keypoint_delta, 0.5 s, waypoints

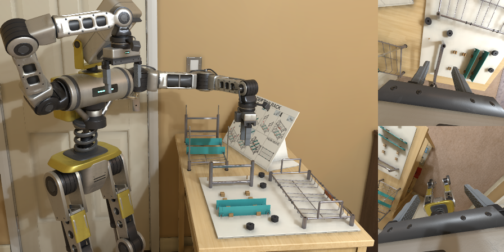R -203 266 1217, 0 100 0, -63 0 -78, 110. L 230 530 1471, 0 100 -1, 12 -1 -99, 55. Base. Camera 742, 0 31 95, 100 -1 0

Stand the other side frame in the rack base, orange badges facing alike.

L454580496499501518504501480 B500500500
